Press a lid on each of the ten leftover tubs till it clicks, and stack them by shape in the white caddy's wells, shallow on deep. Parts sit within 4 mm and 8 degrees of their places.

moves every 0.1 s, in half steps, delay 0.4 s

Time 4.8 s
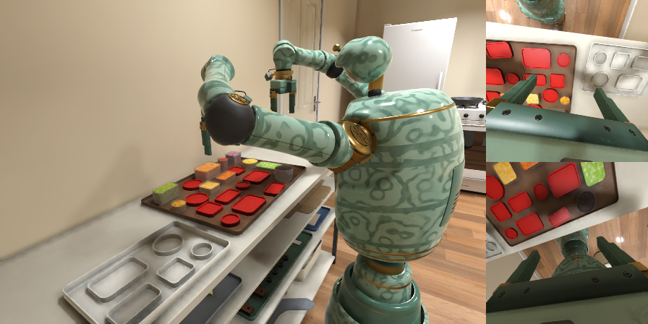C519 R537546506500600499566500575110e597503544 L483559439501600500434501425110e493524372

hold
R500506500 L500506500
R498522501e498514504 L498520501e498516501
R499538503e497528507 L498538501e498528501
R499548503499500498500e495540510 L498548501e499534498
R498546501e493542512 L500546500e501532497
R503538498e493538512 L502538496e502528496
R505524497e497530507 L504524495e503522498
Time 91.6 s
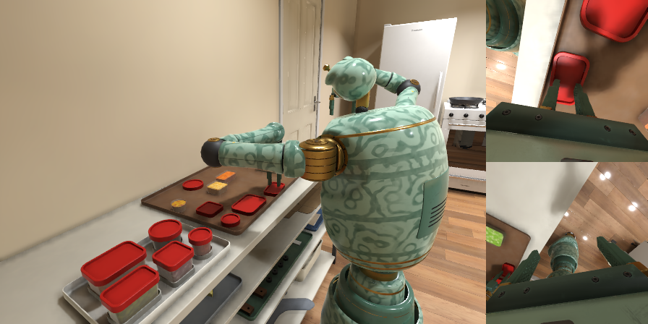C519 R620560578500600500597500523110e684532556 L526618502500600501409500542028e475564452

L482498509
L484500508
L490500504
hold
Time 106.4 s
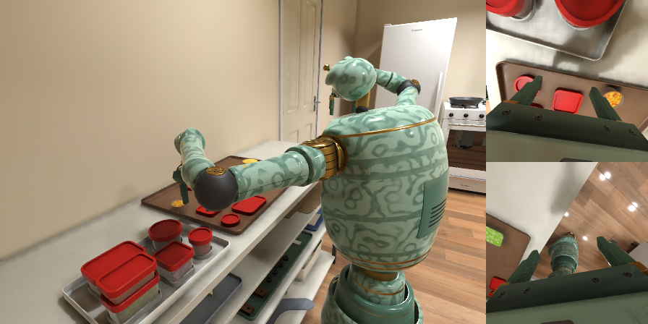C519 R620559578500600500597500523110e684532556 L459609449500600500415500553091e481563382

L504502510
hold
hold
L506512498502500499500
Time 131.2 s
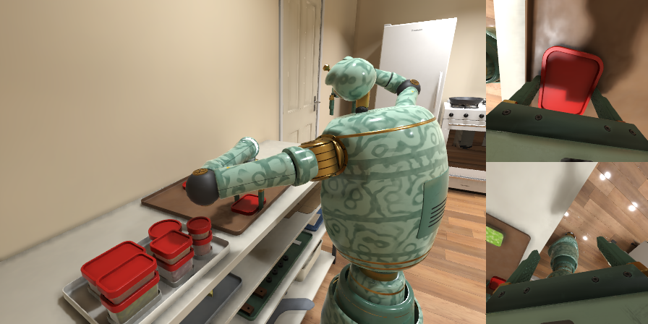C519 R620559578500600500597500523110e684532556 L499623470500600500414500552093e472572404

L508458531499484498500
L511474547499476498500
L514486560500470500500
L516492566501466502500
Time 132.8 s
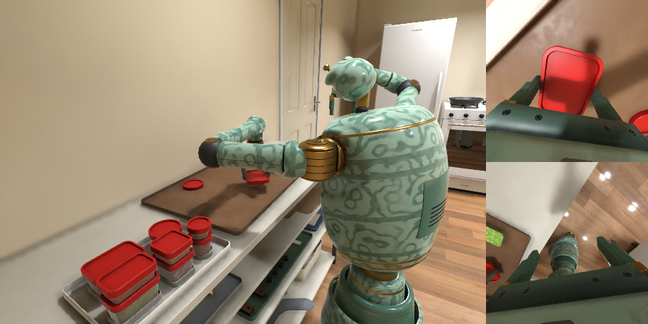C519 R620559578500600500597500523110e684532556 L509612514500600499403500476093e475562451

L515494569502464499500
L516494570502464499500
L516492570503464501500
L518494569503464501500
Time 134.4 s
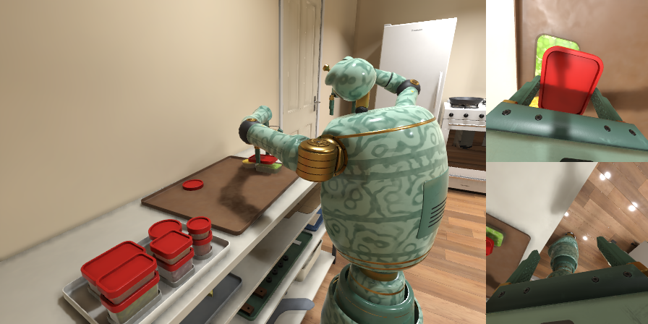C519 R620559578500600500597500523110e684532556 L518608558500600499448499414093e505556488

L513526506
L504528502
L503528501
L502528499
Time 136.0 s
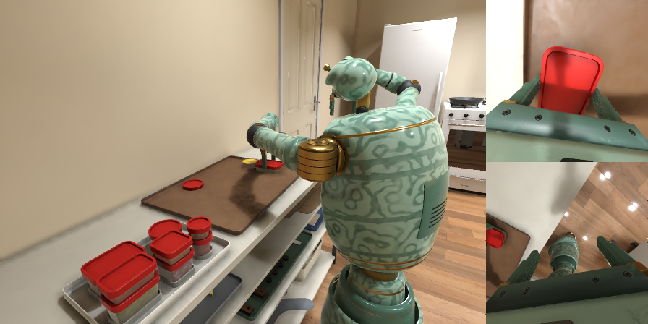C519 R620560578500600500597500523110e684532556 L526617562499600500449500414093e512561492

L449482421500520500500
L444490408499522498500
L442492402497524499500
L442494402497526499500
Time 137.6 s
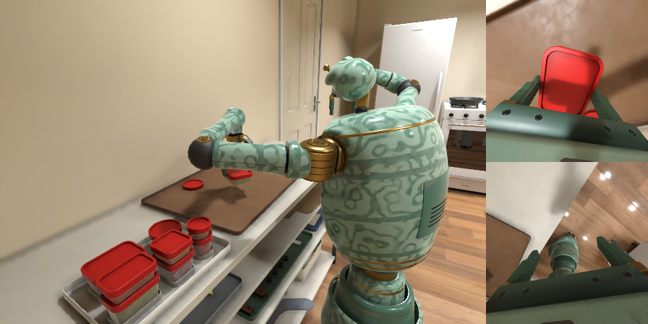C519 R620559578500600500597500523110e684532556 L486601496500600501410500457093e470558430

L440494403497526499500
L439492401498526501500
L439494401500524500500
L442494402500524500500
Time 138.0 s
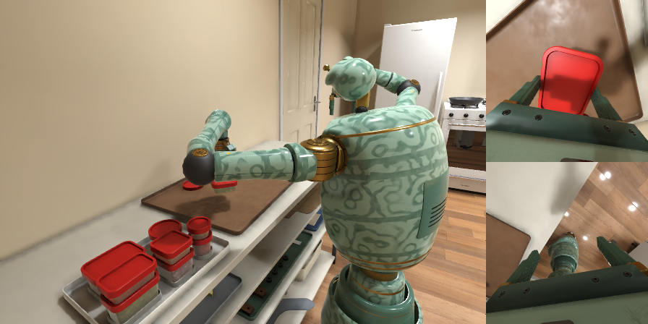C519 R620559578500600500597500523110e684532556 L474600475500600501403500474093e471560408

L442492402498524501500
L440492403498526501500
L440494403498526501500
L442494402499524503500
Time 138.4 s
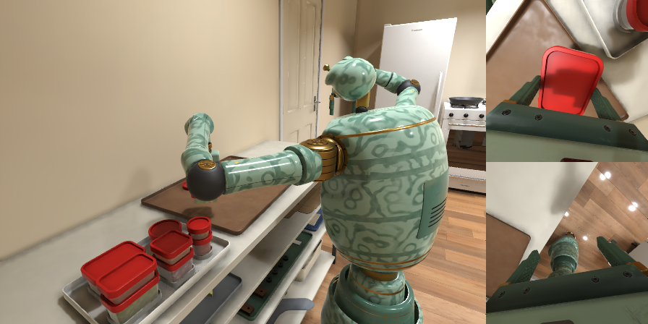C519 R620559578500600500597500523110e684532556 L462599454500600501400501493093e477561389

L442492402499524503500
L440492403498524501500e520506473
L440492403498524501500e514512481
L440494403499524503500
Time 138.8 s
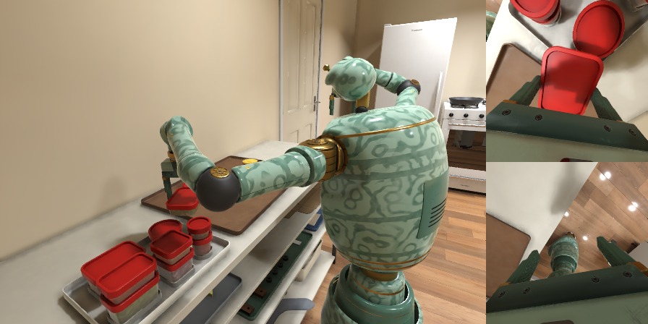C519 R620559578500600500597500523110e684532556 L449598433501600501401500512093e485561376

L443494403499524503500
L443496403498524501500
L440498403498524501500
L442502406498524504500
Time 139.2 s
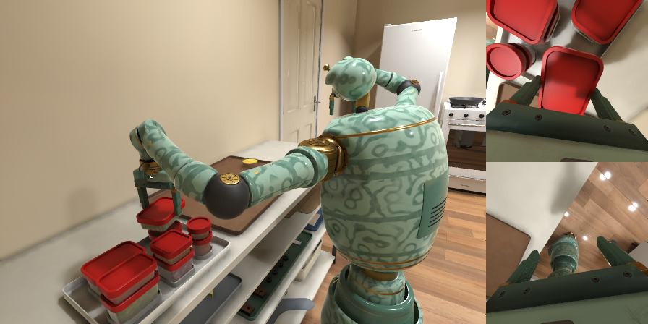C519 R620559578500600500597500523110e684532556 L437596412501600501405500530093e490562370

L450504418498522504500
L462504437499516503500
L478502466498508501500
hold
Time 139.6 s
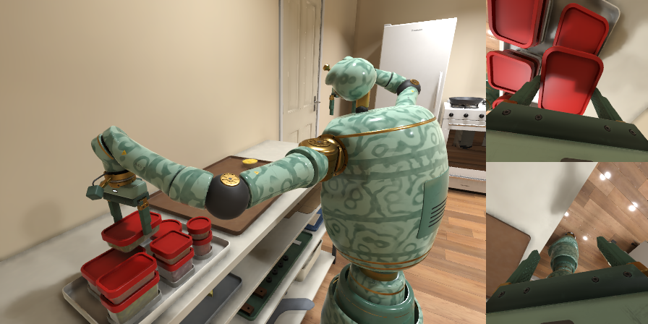C519 R620559578500600500597500523110e684532556 L423596389501600501413500549093e489563371

hold
hold
hold
hold
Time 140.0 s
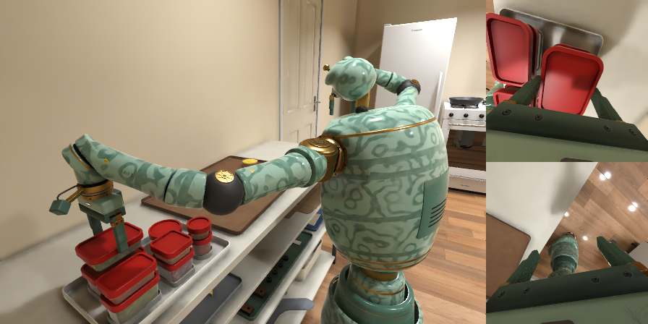C519 R620559578500600500597500523110e684532556 L418597380501600501417500556093e487562373

hold
hold
L500498500
hold
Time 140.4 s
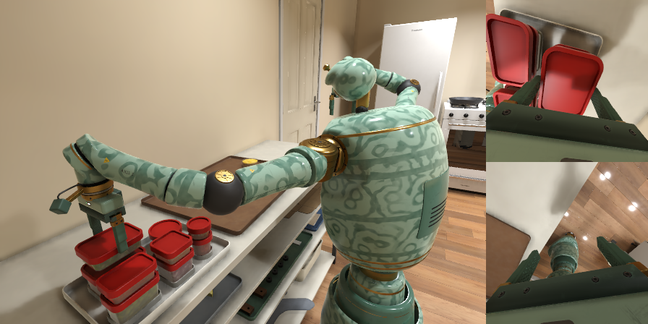C519 R620559578500600500597500523110e684532556 L418597380500600500417500556093e487562373

hold
L502514499499502503500
L502528499
L501530497
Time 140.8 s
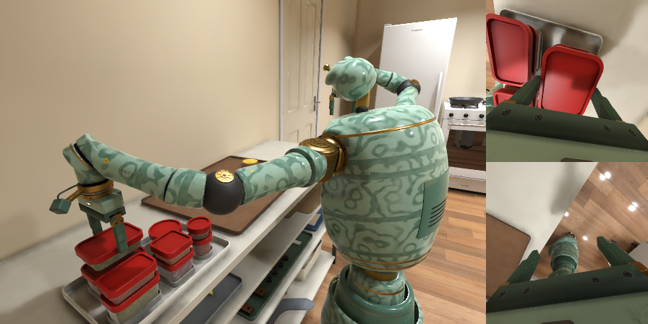C519 R620559578500600500597500523110e684532556 L418597381500600500417500556093e486562374

L501524497
L502512499
hold
L499508498
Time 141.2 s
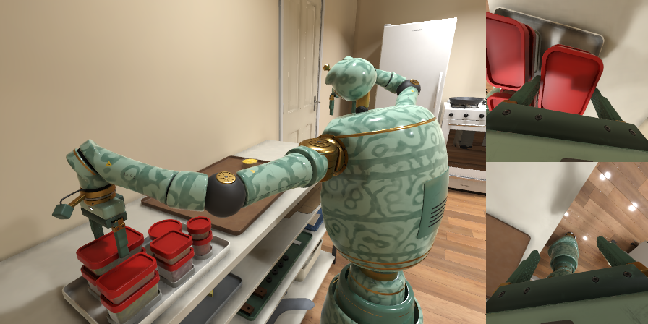C519 R620559578500600500597500523110e684532556 L418601381499600500417499556093e488563372

hold
hold
L499508498501500502511
hold
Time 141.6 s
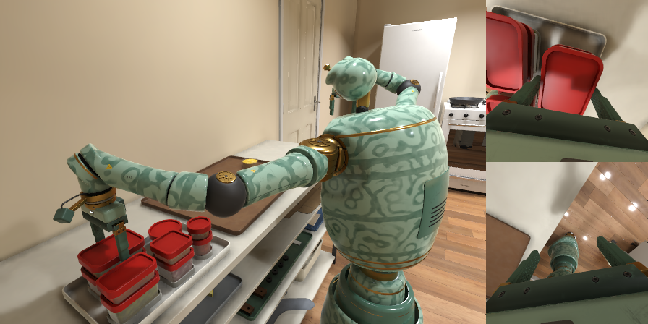C519 R620560578500600500597500523110e684532556 L418603381500600500417500557093e488563372

hold
hold
hold
hold
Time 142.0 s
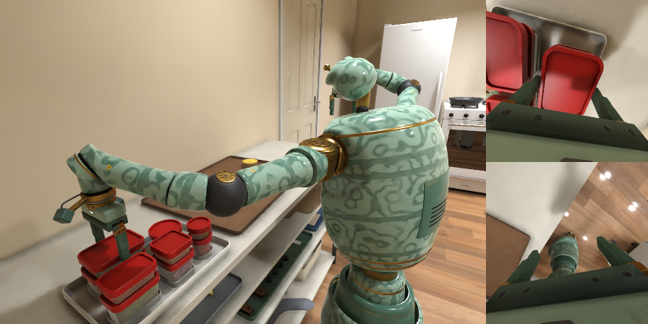C519 R620560578500600500597500523110e684532556 L418603381500600500418500557104e488563372

hold
L502474503
L504452514
L509458540
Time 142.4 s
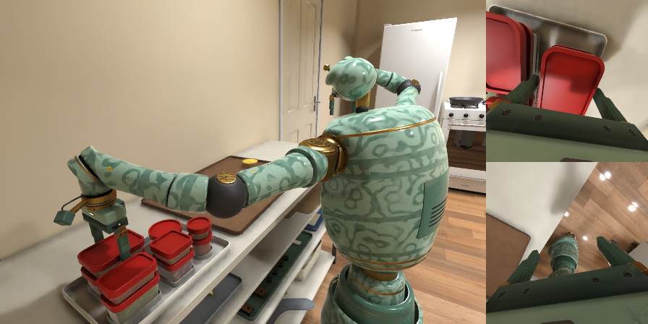C519 R620559578500600500597500523110e684532556 L418604380499600500418499557104e488563372

L513476565500498500500
L517492586
L520500601
L522506609501498497500
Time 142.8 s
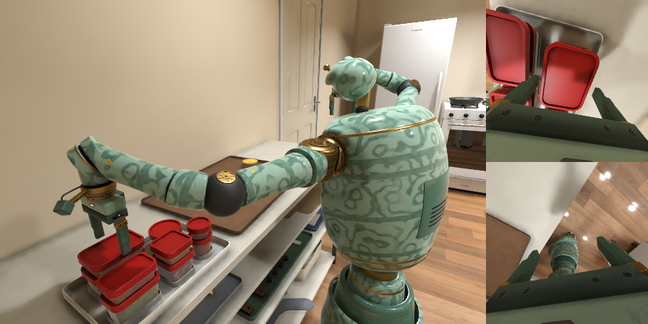C519 R620559578500600500597500523110e684532556 L419597383499600500417499556104e487562372

L522512609
L522518609
L522522609
L522522609502498499500
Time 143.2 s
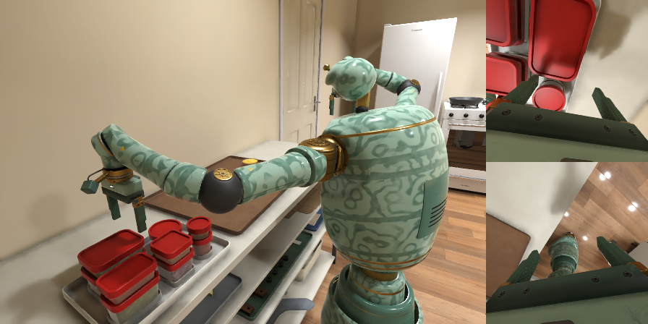C519 R620559578500600500597500523110e684532556 L422596402499600500417499555104e486562374

L521520607
L521520607e471494552
L521522607
L521518607501498502500
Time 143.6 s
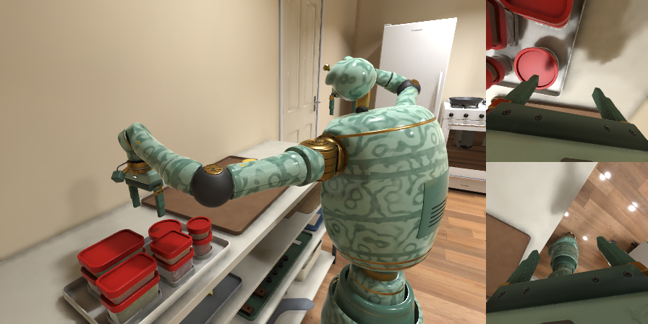C519 R620559578500600500597500523110e684532556 L426600425499600499416500555104e481561381

L522522605
L522520605
L523520606502498499500
L521520607
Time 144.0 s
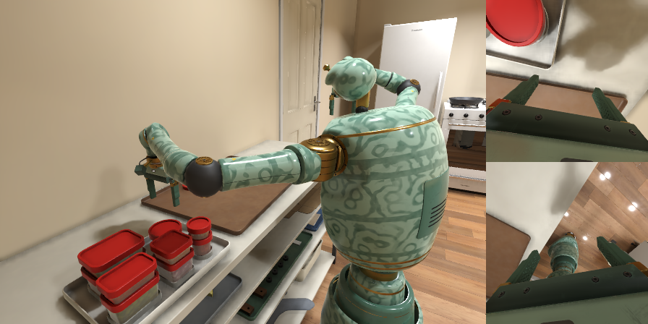C519 R620559578500600500597500523110e684532556 L430605449500600500416500554104e475561393

L521520603
L518516588
L515512569
L508506538
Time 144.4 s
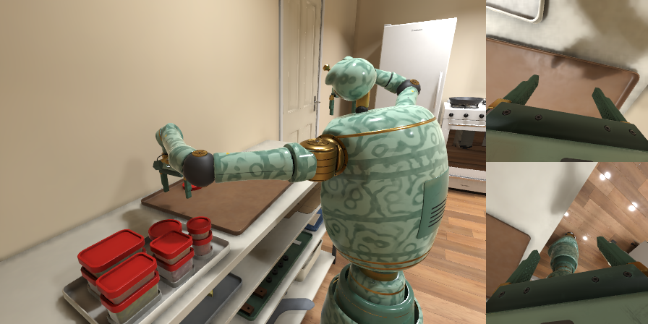C519 R620559578500600500597500523110e684532556 L435610475500600500415500552104e470562413

hold
hold
hold
hold
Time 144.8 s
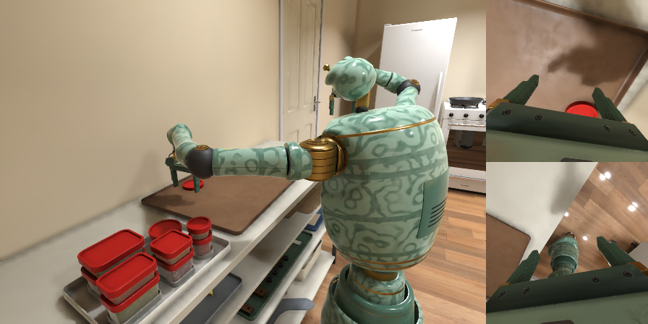C519 R620560578500600500597500523110e684532556 L438613490500600499415500552104e470563425

hold
hold
L501498497
hold
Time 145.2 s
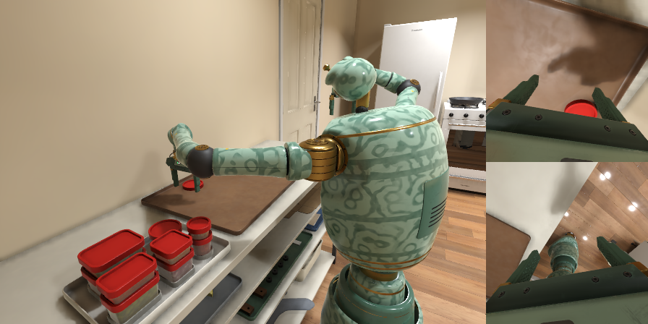C519 R620559578500600500597500523110e684532556 L438613490500600500415500552104e470563426

hold
hold
L502498499500498500500 B502499500
B506496500
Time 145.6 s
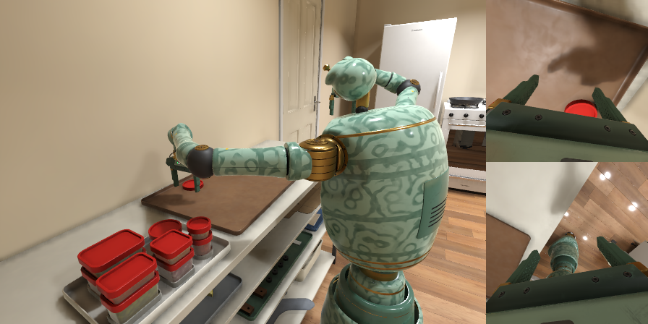C519 R620559578500600500597500523110e684532556 L438613490500600500415500552104e470563426

L500500500 B510493500
B513490500
B517487501
B520485501
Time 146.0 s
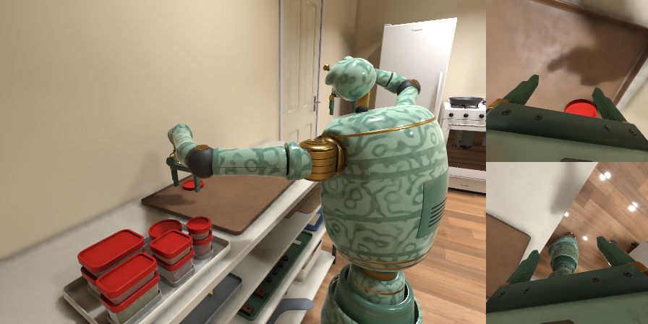C519 R620559578500600501597500523110e684532556 L438613490500600500414500552104e469563426

B521484500
B522484500
B523483501
B522483501
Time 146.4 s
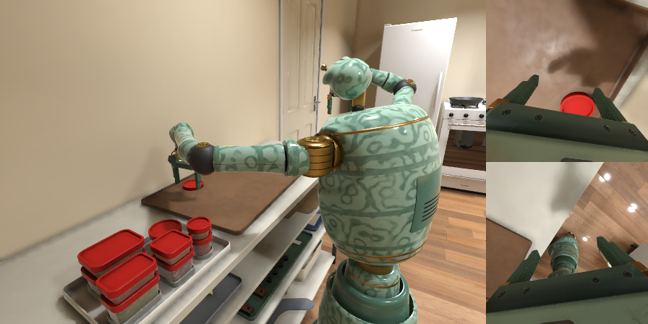C519 R620559586500600501597500523110e684532563 L438613498500600500414500551104e469563433

B521485500
L502498499 B519487500
B516488500
B512491500
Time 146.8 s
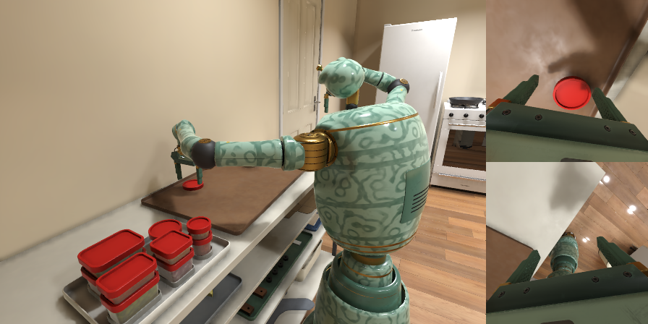C519 R619560600500600500597500523110e683532578 L437613511500600500414500551104e469563447

B508494500
hold
hold
hold
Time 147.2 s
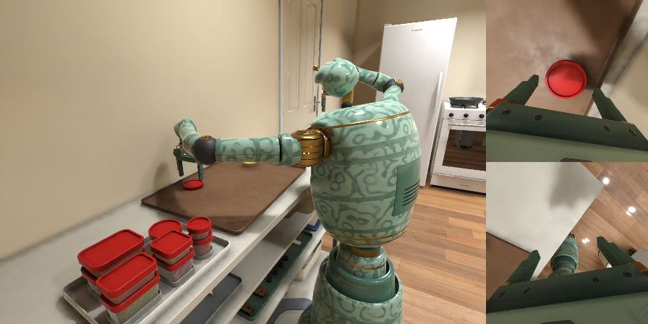C519 R619560608500600500597500523110e683532585 L437613520500600500414500551104e469563455

hold
hold
L504514495
L508528490
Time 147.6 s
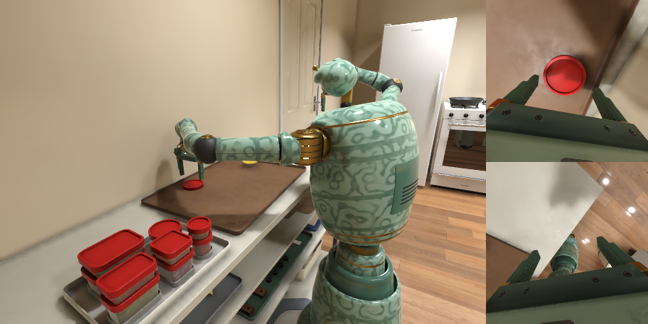C519 R619559610500600500597500523110e683532588 L437613521500600500414500551104e469563457

L506534491
L501532497
L500530500
L500526500
